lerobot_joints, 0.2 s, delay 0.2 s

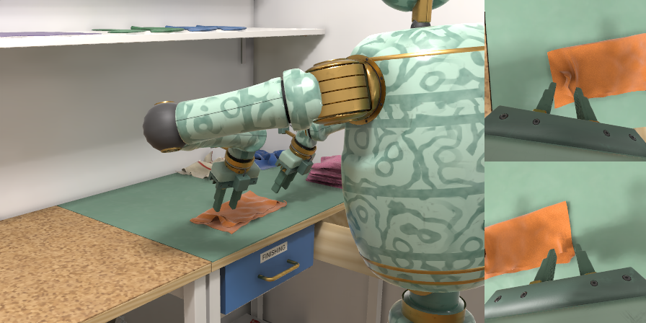R joints 81 27 -95 103 67 -83 96, 533 -62 856, 48 11 -87, 24 -97 1, 35. L joints 82 43 -97 116 73 -89 101, 490 165 860, 41 -1 -91, -10 -99 -4, 36. Torso joints 306. Base. Camera -603 995 1312, 75 -61 -24, -63 -78 0
{"right_j1.pos": 80.5, "right_j2.pos": 26.7, "right_j3.pos": -95.3, "right_j4.pos": 102.9, "right_j5.pos": 66.8, "right_j6.pos": -83.3, "right_j7.pos": 95.9, "right_grip.pos": 32, "left_j1.pos": 82.3, "left_j2.pos": 42.9, "left_j3.pos": -97.0, "left_j4.pos": 116.5, "left_j5.pos": 73.0, "left_j6.pos": -88.5, "left_j7.pos": 101.1, "left_grip.pos": 32, "t1.pos": 305.8, "forward.pos": 0.0, "left.pos": 0.0, "turn_left.pos": 0.0}

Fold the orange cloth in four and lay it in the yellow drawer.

{"right_j1.pos": 81.3, "right_j2.pos": 26.3, "right_j3.pos": -95.2, "right_j4.pos": 103.2, "right_j5.pos": 69.7, "right_j6.pos": -84.9, "right_j7.pos": 96.2, "right_grip.pos": 32, "left_j1.pos": 84.2, "left_j2.pos": 44.7, "left_j3.pos": -95.7, "left_j4.pos": 113.3, "left_j5.pos": 79.0, "left_j6.pos": -81.7, "left_j7.pos": 75.7, "left_grip.pos": 32, "t1.pos": 305.8, "forward.pos": 0.1, "left.pos": 0.1, "turn_left.pos": 0.0}
